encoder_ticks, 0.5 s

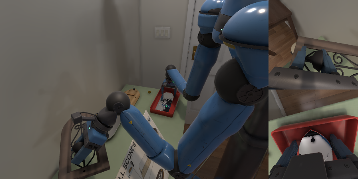R joints 64 6 94 0 -100 35, 251 -570 18, 0 0 -100, -99 16 0, 93. L joints 0 11 136 -26 -106 -164, 519 309 316, 57 42 -71, 55 -83 -5, 39. Torso joints 735. Base. Camera 240 587 766, 22 -82 -53, -97 -23 -4
2781,2115,3121,2049,909,2445,93,2048,2172,3590,1754,845,180,39,735,0,0,2048

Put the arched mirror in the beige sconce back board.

2780,2116,3141,2048,888,2446,94,2050,2172,3593,1759,843,183,30,735,0,0,2048
